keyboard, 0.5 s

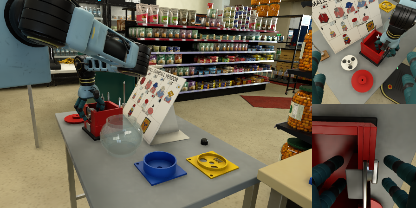R -269 341 922, 3 100 4, -78 5 -63, 53, tips 19 -35 131, 19 34 131, -19 34 131, -19 -34 131. L -442 44 1083, 75 63 -19, -25 0 -97, 112, tips 19 66 131, 19 -66 131, -19 -66 131, -19 66 131. Base. Camera 432, 1 30 96, 100 -3 0

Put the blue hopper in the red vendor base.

R> r42
